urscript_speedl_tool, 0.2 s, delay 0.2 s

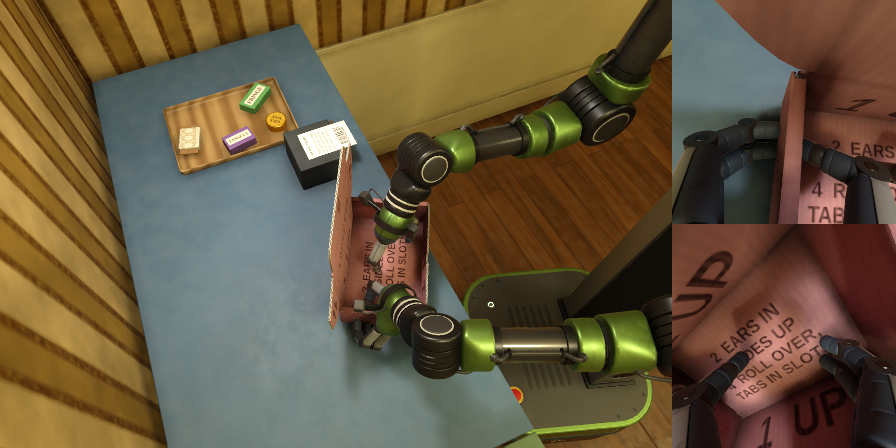R 84 886 472, 0 100 0, 64 0 77, 77, tips 0 -48 146, 12 47 146, -12 47 147. L 17 905 333, -52 84 17, 9 -15 99, 5, tips 0 11 125, 12 -11 129, -12 -12 130. Base. Camera 921, -3 86 52, 100 3 0

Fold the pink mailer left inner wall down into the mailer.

speedl(in_tool([-0.005, -0.075, -0.004, 0.05, 0.00, -0.26]), a=5) # right
rq_move(99) # right
set_thumb([0.000, 0.000, 0.000]) # right
set_index([0.000, 0.000, 0.000]) # right
set_middle([0.000, 0.000, 0.000]) # right
speedl(in_tool([0.005, -0.084, -0.010, 0.17, 0.05, -0.24]), a=5) # left
rq_move(255) # left
set_thumb([0.000, 0.000, 0.000]) # left
set_index([0.000, 0.000, 0.000]) # left
set_middle([0.000, 0.000, 0.000]) # left
set_base([0.000, 0.000, 0.00])
